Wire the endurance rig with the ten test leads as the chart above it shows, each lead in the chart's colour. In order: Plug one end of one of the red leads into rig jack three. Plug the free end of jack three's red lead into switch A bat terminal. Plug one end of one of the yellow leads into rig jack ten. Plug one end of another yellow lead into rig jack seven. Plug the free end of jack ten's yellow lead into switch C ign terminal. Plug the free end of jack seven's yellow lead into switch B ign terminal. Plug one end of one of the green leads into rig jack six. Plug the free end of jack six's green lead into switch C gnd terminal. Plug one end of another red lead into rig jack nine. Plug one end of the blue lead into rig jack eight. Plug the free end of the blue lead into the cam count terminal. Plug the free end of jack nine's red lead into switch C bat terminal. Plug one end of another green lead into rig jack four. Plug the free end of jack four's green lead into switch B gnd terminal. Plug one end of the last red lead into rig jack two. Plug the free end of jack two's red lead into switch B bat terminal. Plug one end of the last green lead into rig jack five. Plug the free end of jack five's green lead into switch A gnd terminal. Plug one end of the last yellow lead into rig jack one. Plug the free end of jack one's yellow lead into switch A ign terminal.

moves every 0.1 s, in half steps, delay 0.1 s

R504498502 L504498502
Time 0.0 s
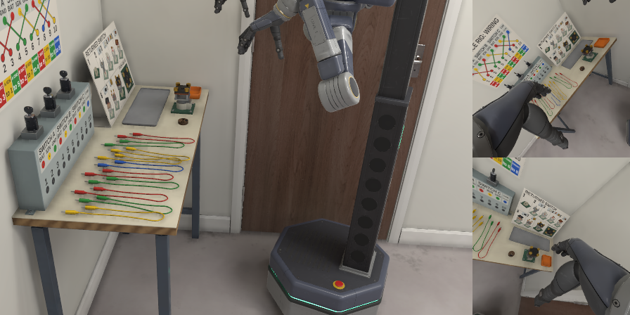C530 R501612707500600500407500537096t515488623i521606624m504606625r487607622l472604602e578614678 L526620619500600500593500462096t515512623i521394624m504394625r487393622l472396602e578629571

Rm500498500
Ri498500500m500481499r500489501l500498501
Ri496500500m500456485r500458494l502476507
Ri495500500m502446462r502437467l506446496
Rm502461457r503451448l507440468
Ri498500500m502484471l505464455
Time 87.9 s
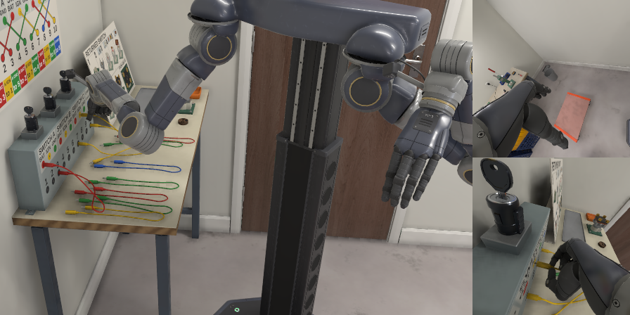C530 R385690636460591507518500598000t515537605i519553608m506544563r490541557l478541552e446652542 L582619442500600500558500582096t515512623i521394624m504394625r487393622l472396602e640629482

R475500497r500501499l500500499
hold
R482500496
R495500498
R505498498
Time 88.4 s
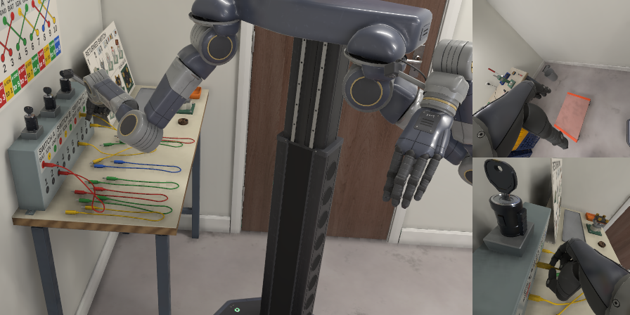C530 R384690636460591507518500598000t515537605i519552607m506545562r490542556l478542551e445652542 L582619442500600500558500582096t515512623i521394624m504394625r487393622l472396602e640629482

hold
hold
hold
R501488494
R498478490
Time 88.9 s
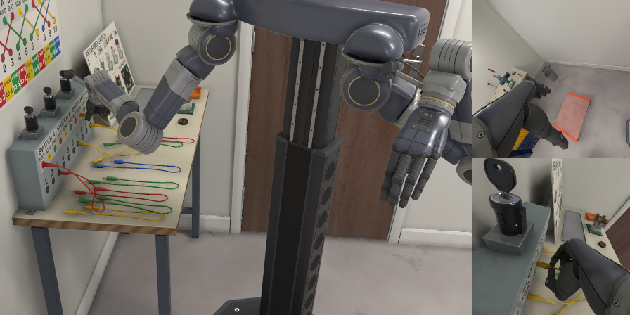C530 R385690635460591507517500598000t516537605i519552608m506545562r490542556l478542551e446652541 L581619443500600500558500582096t515512623i521394624m504394625r487393622l472396602e640629482

R492480490
R486484492t503510495i503487491r500501500
R481486493
R477486494
R477486494
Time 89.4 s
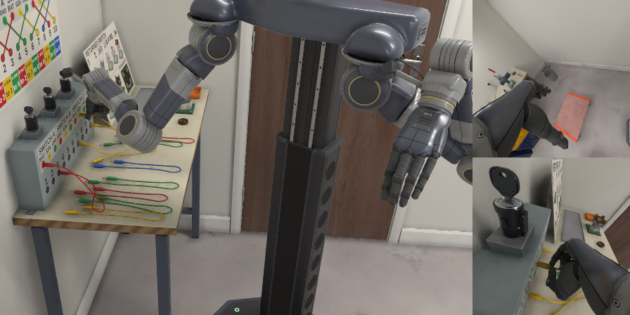C530 R385689635461592507518501598000t514538605i518555610m506545562r490543556l478542551e445651541 L582619443500600500558500582096t515512623i521394624m504394625r487393622l472396602e640629482

R479488493e492490494
R493488492
R503488493
R505490494
Ri504484489
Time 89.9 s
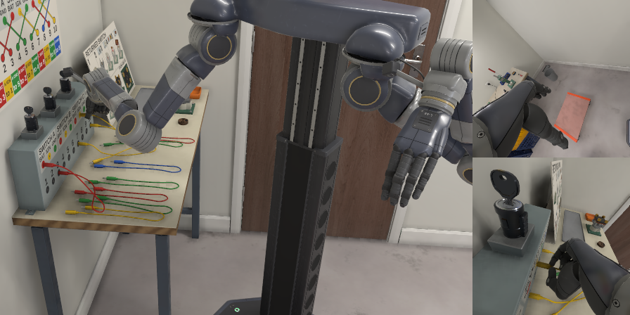C530 R385688635460591507518500598000t516539606i518555611m506545562r490543556l478542551e445651540 L581619443500600500558500582096t515512623i521394624m504394625r487393622l472396602e640629482

hold
hold
R503496497
R503498499500500500500
hold
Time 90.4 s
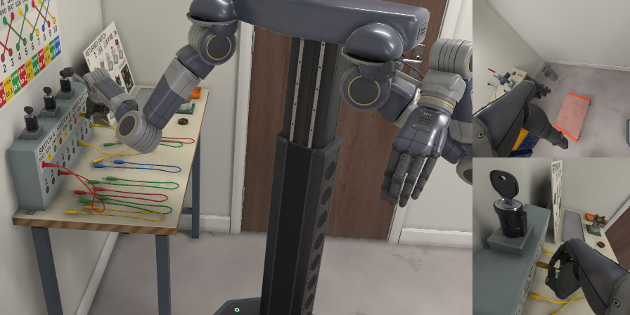C530 R385688635460591507517500598000t517539605i518555612m506545562r490543556l478542551e445651540 L581619443500600500558500582096t515512623i521394624m504394625r487393622l472396602e640629482

hold
R502498501
hold
hold
hold
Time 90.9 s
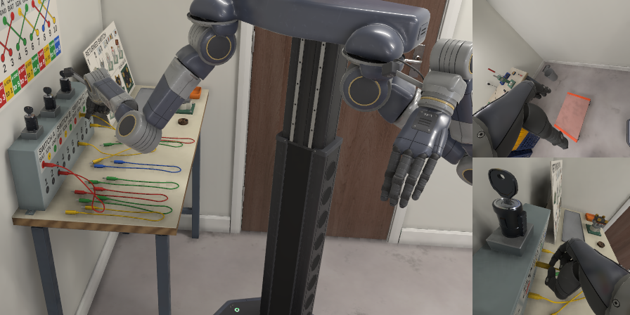C530 R385688635460591507517501598000t517539605i518555611m506545562r490543556l478542551e445651541 L581619443500600500558500582096t515512623i521394624m504394625r487393622l472396602e640629482

hold
R502498501
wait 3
Rt502509496i504486489m500500501l500500501
R502492496t501504498i502493492m500499504r500499502l500500502
R502490495t501496500i501503495m500499505r500498506l501497504
R502490495t501492502i500507496m500499509r500498508l501498507
Ri499508499m500500505
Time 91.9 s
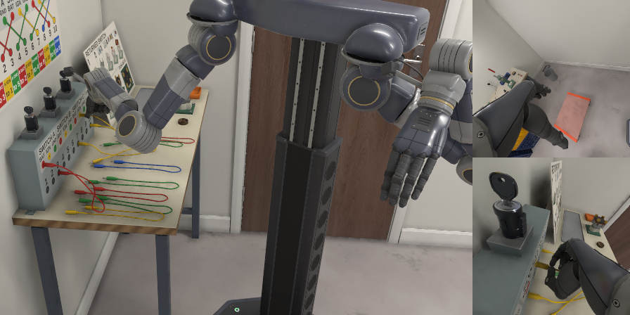C530 R385687634460591507517501598000t518536605i519558607m506543569r490541562l478539555e445651540 L581619443500600500558500582096t515512623i521394624m504394625r487393622l472396602e640629482

Rt500495501i499505501r500499504l500500503
R501502503500498500500m500500502r500500502l500500502
R499506506500494500500m500500502r500500501
R500508509500490500500m500500502
R503508508500488500500m500500502
